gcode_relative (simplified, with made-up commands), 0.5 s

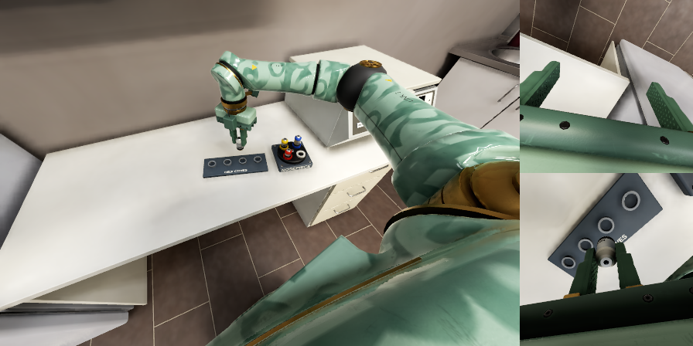R 578 -231 871, 0 -1 -100, -85 -53 0, 23. L 402 404 1004, 0 0 -100, 0 100 0, 110. Base. Head -34 52. Camera 174 -42 1261, 51 -34 -79, -56 -83 0

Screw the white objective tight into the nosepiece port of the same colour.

T1 G91 G1 X-49.3 Y-85.5 Z10.5 A0.1 B0.1 C19.9 S18.1
